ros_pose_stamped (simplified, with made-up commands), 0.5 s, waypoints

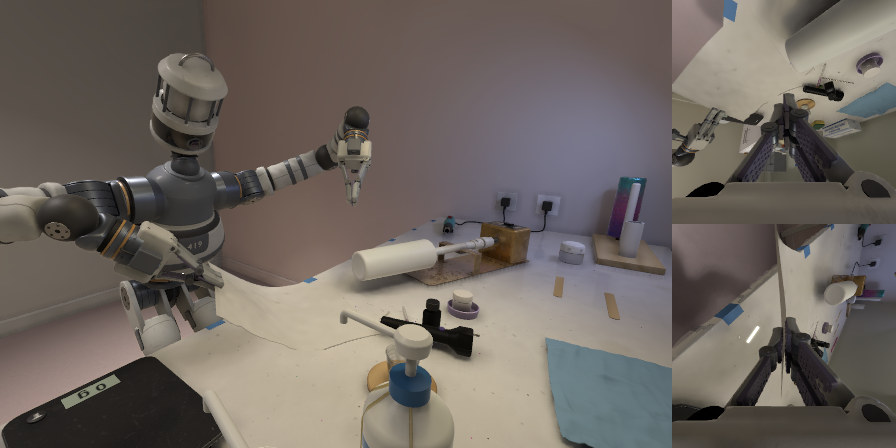R 412 -148 100, 32 74 -60, 31 51 80, 1. L 500 179 228, 29 -50 -81, 86 50 0, 0. Camera 915 -441 337, -58 78 -23, 80 60 1
right_pose: {position: {x: 0.4120, y: -0.1476, z: 0.0999}, orientation: {x: 0.215, y: 0.867, z: 0.443, w: 0.076}}
right_gripper: {position: 0.0013}
left_pose: {position: {x: 0.5001, y: 0.1793, z: 0.2279}, orientation: {x: 0.474, y: 0.826, z: -0.151, w: 0.264}}
left_gripper: {position: 0.0000}

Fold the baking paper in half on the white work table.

right_pose: {position: {x: 0.4556, y: -0.1324, z: 0.2094}, orientation: {x: 0.133, y: 0.930, z: 0.343, w: 0.019}}
right_gripper: {position: 0.0000}
left_pose: {position: {x: 0.5002, y: 0.1791, z: 0.2280}, orientation: {x: 0.471, y: 0.828, z: -0.152, w: 0.263}}
